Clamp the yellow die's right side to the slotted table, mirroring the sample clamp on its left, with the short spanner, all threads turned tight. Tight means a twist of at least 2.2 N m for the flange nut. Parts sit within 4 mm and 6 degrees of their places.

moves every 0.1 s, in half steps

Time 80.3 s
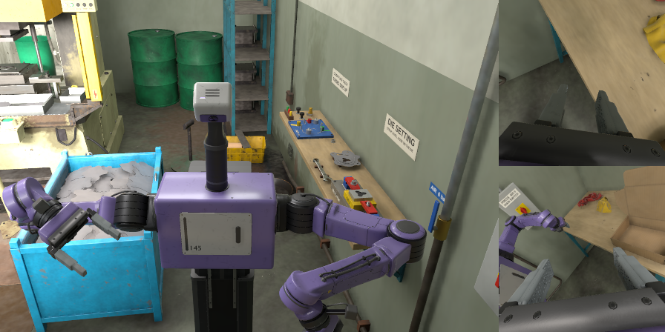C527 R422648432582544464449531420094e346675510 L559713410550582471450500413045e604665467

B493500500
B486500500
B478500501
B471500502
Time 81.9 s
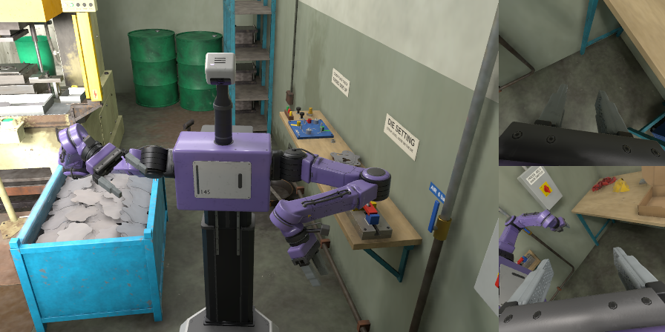C527 R421648514581544462446531422094e348675594 L557713487549582470447500415045e604665543

B427500495
B429500495
B431500495
B434500495
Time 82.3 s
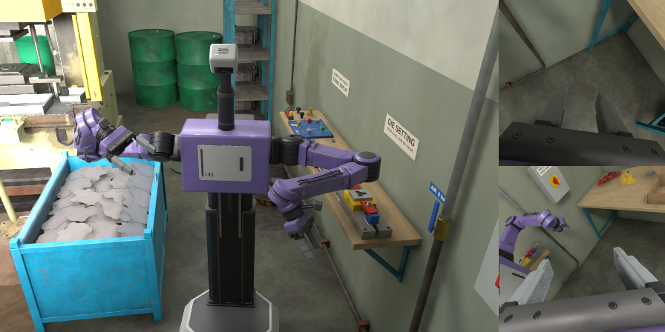C527 R421647546581544460445531422094e349675627 L556713517548582469446500416045e604665572

B437500495
B441500496
B446500496
B452500496
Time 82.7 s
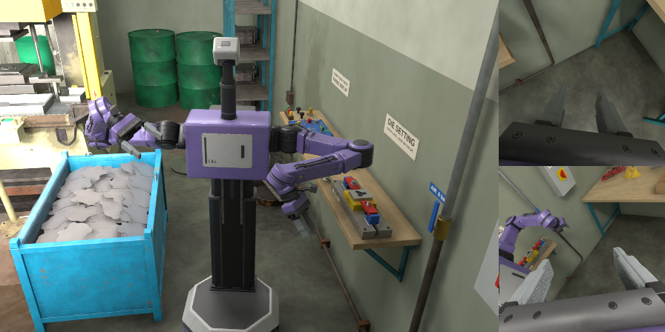C527 R422647572580544459444531423094e350675654 L556713542548582468445500416045e605665597

B458500497
B464500498
B470500498
B477500498
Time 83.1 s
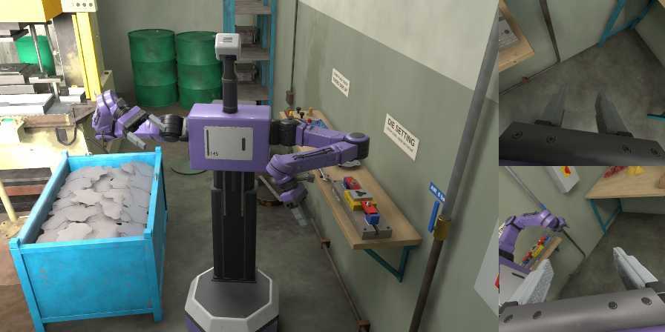C527 R422647589580544459444531423094e351676671 L556713557548582468444500417045e605665612

B484500499
B492500499
B498500502
B500500508
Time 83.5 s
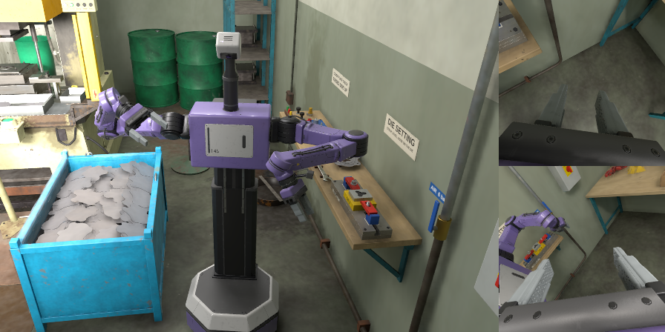C527 R422647593580544459444531423094e351676675 L557713562548582468444500417045e606665616

B500500518
B500500529
R503498503 L503498503 B500500539
L504500502 B500500547
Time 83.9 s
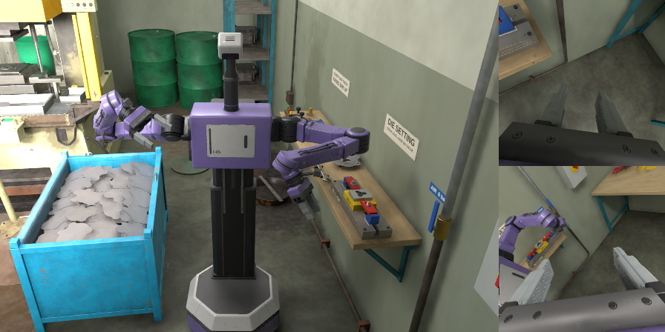C527 R429648588583544465450531419094e352675665 L565713567550582472451500413045e610665625

R503500497 B500500554
L502500501 B500500561
B500500567
B500500572
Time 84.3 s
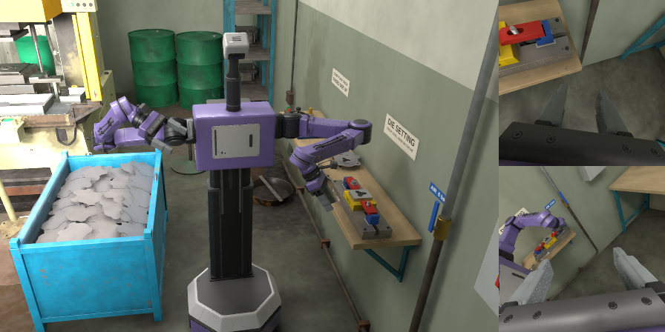C527 R446648579588544480465531412094e356675641 L584713583554582481467500406045e618665649

L501500503 B500500577
R502500501 B500500580
B500500582
L502500501 B500500582
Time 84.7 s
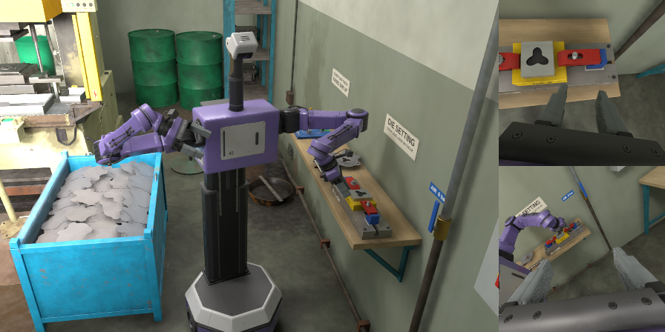C527 R471648573590544502486531406094e369675612 L604713609557582494490500400045e621665680

B500500582
B500500581
B500500578
B500500574
